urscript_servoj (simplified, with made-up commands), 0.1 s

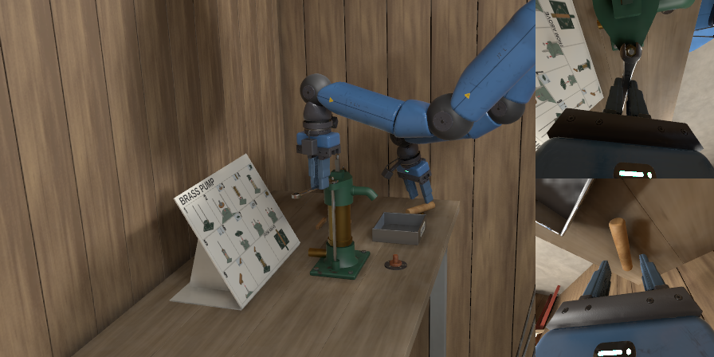R joints 18 18 60 -19 -84 110, 462 -416 847, -20 -28 -94, 82 -57 0, 52. L joints -12 34 71 -1 -105 84, 618 109 1037, 0 1 -100, -95 30 0, 13. Torso joints 830. Base. Camera 141 1584 1497, 37 -89 -27, -93 -37 -6
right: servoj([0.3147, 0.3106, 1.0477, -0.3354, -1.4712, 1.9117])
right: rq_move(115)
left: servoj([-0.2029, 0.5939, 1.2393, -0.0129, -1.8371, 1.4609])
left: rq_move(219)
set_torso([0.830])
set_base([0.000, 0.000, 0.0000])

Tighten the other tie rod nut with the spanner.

right: servoj([0.3155, 0.3178, 1.0332, -0.3353, -1.4658, 1.9127])
left: servoj([-0.2047, 0.6170, 1.1988, -0.0055, -1.8097, 1.4133])
left: rq_move(255)
set_base([0.000, 0.000, 0.0001])
